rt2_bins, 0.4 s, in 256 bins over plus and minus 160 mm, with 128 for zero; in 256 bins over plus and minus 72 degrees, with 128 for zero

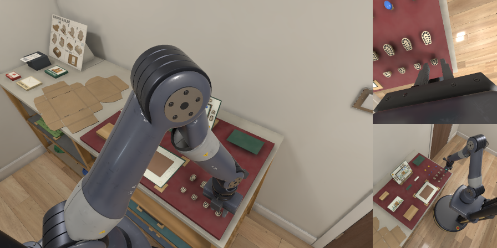R 385 -177 57, 0 0 -100, 0 -100 0, 31. Base. Camera 61 -285 764, 58 43 -69, 59 -81 -1

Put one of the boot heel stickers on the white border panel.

0 127 128 126 128 128 128 183 128 128 128
